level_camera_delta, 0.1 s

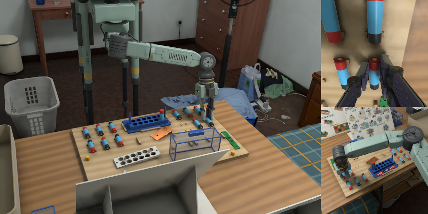R 241 789 1217, 10 97 -23, 92 0 39, 17. Base. Camera 833, 2 53 85, 100 -4 0

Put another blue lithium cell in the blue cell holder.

R500497500500500500495 B500500500
